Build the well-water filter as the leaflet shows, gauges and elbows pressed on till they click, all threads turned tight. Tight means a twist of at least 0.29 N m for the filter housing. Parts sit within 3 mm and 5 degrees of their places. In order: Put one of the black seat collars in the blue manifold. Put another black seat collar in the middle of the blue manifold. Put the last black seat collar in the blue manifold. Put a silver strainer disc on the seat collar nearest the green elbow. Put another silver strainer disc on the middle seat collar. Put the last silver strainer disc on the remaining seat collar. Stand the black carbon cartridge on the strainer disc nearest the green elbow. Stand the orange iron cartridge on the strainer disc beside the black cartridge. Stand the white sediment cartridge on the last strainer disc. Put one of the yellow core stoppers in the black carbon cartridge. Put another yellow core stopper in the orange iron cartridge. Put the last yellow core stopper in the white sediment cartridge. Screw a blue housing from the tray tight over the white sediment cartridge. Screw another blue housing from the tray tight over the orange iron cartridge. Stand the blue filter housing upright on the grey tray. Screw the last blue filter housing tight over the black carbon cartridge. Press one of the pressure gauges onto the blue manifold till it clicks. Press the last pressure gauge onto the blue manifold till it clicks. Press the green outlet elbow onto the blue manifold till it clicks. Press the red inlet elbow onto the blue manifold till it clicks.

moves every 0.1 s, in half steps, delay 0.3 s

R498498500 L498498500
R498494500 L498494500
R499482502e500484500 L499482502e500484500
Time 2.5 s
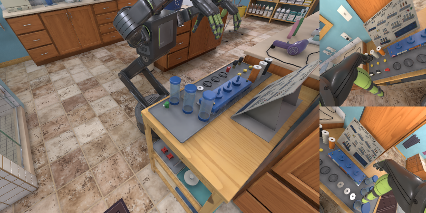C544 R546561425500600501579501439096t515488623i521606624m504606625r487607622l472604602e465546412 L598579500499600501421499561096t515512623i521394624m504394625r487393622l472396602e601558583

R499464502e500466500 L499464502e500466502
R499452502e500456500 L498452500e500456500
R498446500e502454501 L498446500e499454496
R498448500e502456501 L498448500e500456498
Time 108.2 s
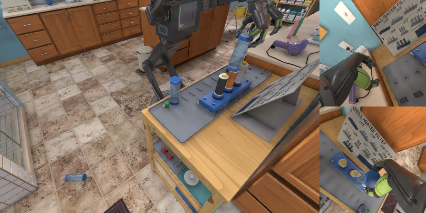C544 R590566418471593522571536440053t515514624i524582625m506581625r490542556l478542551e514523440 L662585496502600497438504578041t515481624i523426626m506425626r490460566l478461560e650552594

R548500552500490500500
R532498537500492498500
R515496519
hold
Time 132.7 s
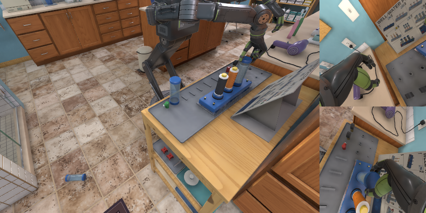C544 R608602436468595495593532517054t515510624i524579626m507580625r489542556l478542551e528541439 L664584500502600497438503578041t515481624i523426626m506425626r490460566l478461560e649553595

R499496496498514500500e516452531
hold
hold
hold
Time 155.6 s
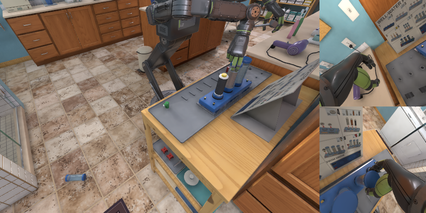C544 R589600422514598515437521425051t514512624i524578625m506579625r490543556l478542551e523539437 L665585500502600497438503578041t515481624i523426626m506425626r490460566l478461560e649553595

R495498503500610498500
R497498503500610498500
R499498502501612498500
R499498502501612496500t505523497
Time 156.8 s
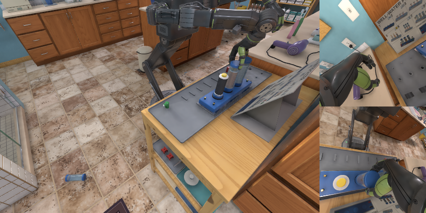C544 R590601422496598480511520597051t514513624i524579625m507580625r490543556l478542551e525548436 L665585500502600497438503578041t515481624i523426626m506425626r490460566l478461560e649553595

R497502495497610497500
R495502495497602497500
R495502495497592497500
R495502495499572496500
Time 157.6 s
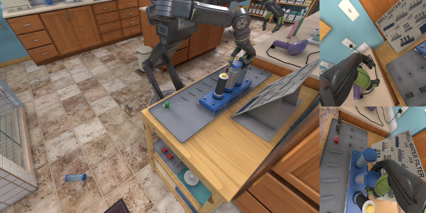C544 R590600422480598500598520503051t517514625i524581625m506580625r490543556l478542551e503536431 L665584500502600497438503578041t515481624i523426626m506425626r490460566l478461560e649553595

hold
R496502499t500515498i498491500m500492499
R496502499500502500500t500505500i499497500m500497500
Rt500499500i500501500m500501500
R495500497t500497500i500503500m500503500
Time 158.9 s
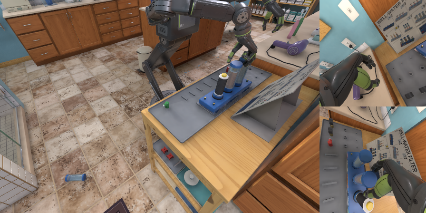C544 R590593422481598499598519506073t516503625i524592625m506591625r490541561l478540556e503533432 L665584500502600497438503578041t515481624i523426626m506425626r490460566l478461560e649553595

R493498506500406502500
R493498506500398502500r500499501l501500501
R493498506500394502500r500499501
R491498506500392502500r500499501
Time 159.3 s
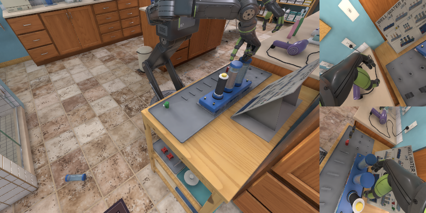C544 R590591422483598490583520553073t515503625i524591625m506591625r490541564l478539558e510540431 L665585500502600497438503578041t515481624i523426626m506425626r490460566l478461560e649553595

R491498504500392502500
R490498500500392502500r500500501
R489498499499392502500
R491496498499394502500e554492542
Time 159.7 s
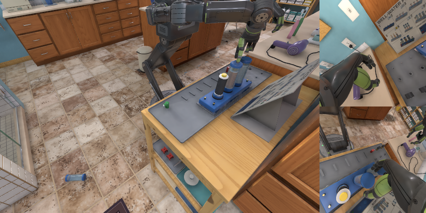C544 R590591423496598481518519596073t515503625i524591625m506591625r490540565l479539559e525544437 L665585500502600497438503578041t515481624i523426626m506425626r490460566l478461560e649553595

R491496496499394502500e543474539
R490496494497392503500e521466528
R492496494499392502500e506474515
R494496493500394502500e493478504
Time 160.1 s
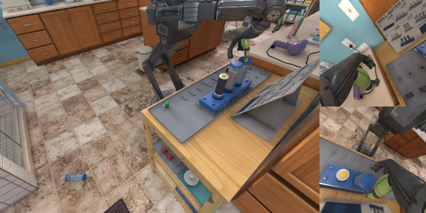C544 R589591423511598486442518580073t515503625i524591625m506591625r490540566l479539559e536542444 L665584500502600497438503578041t515481624i523426626m506425626r490460566l478461560e649553595

R494498493499394502500e478474495
R496498493499394502500e473470492
R498498492500394502500
R501498494500394502500
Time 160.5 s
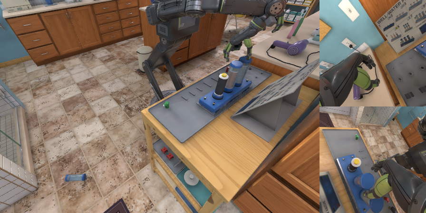C544 R589591422519598498402519511073t515503625i524591625m506591625r490540566l479539559e534535445 L665585500502600497438503578041t515481624i523426626m506425626r490460566l478461560e649553595

R501498496500394502500
R501498498500394502500
R501500498500394502500
R504498499500394502500
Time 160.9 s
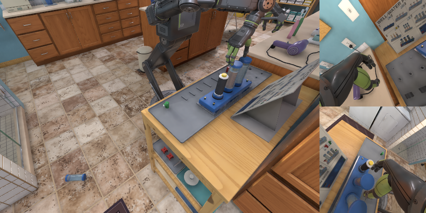C544 R589591421514598512425519436073t515503625i524591625m506591625r490540566l479539559e524530441 L665584500502600497438503578041t515481624i523426626m506425626r490460566l478461560e649553595

R504498501500392502500
R502500501500394502500e447510476
R503500503502394501500
R503500505502394501500
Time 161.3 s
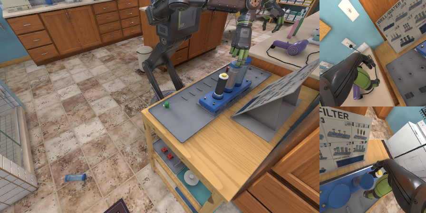C544 R590591421500598519496519402073t515503625i524591625m506591625r490540566l479539559e512529436 L665584500502600497438503578041t515481624i523426626m506425626r490460566l478461560e649553595

R501508504500404500500
R499516504500414500500
R499528504502432500500
R499534502502452500500
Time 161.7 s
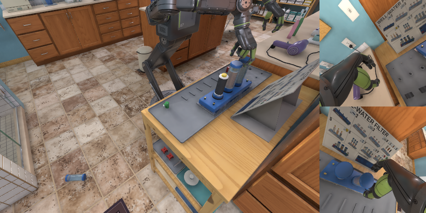C544 R590591421486598514568519429073t515503625i524591625m506591625r490540566l479539559e503535431 L665585500502600497438503578041t515481624i523426626m506425626r490460566l478461560e649553595

R498528500500474500500
R496516501
R496506501
hold
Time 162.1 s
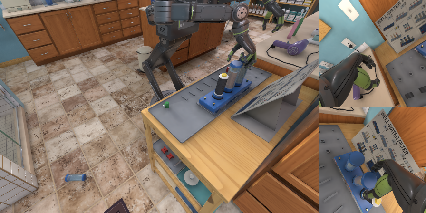C544 R590598421482598506592519467073t515503625i524591625m506591625r490540566l479539559e501542428 L665585500502600497438503578041t515481624i523426626m506425626r490460566l478461560e649553595

hold
hold
R496498501500502500500t500511500i500488500m500488500
hold
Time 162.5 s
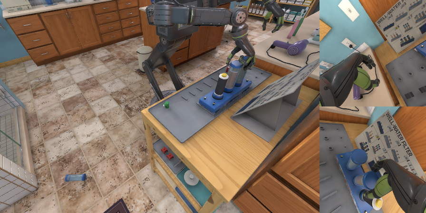C544 R590599421482598506593519468073t515503625i524591625m506591625r490540566l479539559e501542428 L665584500502600497438503578041t515481624i523426626m506425626r490460566l478461560e649553595

R498498500500502500500t500510500i500489500m500488500
Rt500499500i500501500m500501500
Rt500504500i500501500m500501500r500500499l500500499
R498498500500502500500t501512499i499497500m500497499r500500497l500500497
R496498499500514500500t501515498i499494499m500494498e503488503
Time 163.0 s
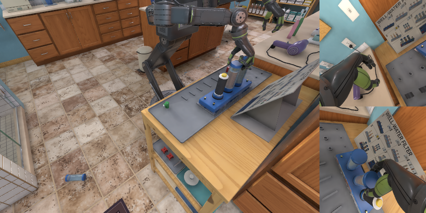C544 R590599421482598506592519467055t515509625i524579626m506579626r490540566l479539559e501542428 L664584500502600497438503578041t515481624i523426626m506425626r490460566l478461560e649553595

R498498499500532498500r500500497l501500497
R497498497500552498500t501517498i499491499m500492499r500500497
R497496495500572498500r500500497l500501498
R495496495500590498500r500500497l500500498
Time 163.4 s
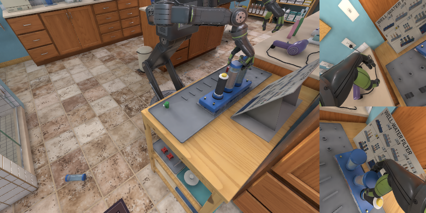C544 R590600421482598508589519460052t515512624i524579625m506579625r490540563l479539557e501540429 L664585500502600497438503578041t515481624i523426626m506425626r490460566l478461560e649553595

R493496496500604498500r500500497l500500498
R492496494500610498500e555476523
R490496494498612499500r500501498l500501498e562480528
R491496496498612499500
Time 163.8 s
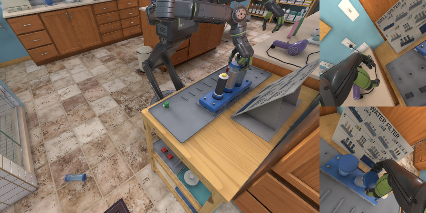C544 R590600421490598517552519417051t515511624i524578625m507577625r491540560l479540554e507535432 L665585500502600497438503578041t515481624i523426626m506425626r490460566l478461560e649553595

R491496496500612498500
R489494499500612498500t503518498r499501499l500501499
R490494500500612500500
R492494500500612498500
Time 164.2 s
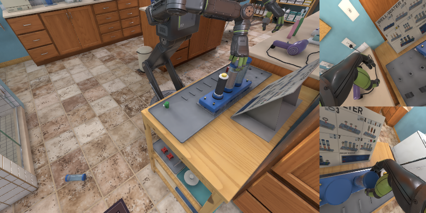C544 R589600421508598518463520409051t513510624i523577625m506577625r491541557l479541552e519533437 L665585500502600497438503578041t515481624i523426626m506425626r490460566l478461560e649553595

R492494502500612498500t505518498r500501499
R493494504500612498500
R493494504500610498500
R495494503500610498500
